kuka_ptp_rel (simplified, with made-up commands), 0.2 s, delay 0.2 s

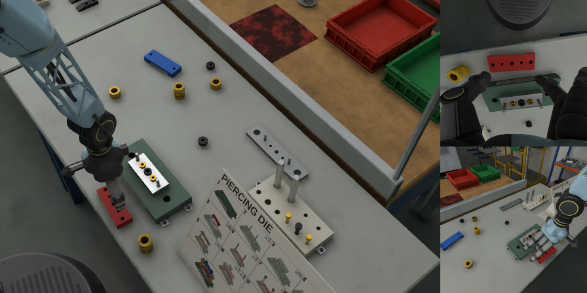R joints 22 28 17 143 -35 12 -62, 446 -38 950, 0 1 -100, 0 100 1, 93, tips 0 -60 176, 30 125 157, 0 56 178, -30 125 157. Torso joints 607. Base. Camera 389 -820 2118, 26 54 -80, 90 -43 0

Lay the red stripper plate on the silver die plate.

PTP_REL {A1 -3.10, A2 1.54, A3 -3.40, A4 0.14, A5 -1.32, A6 -2.55, A7 1.04}
GRIP(126.8)
SET_thumb({thumb_x 0.0, thumb_y -6.8, thumb_z 0.2})
SET_middle({middle_x 0.0, middle_y 7.4, middle_z 0.3})
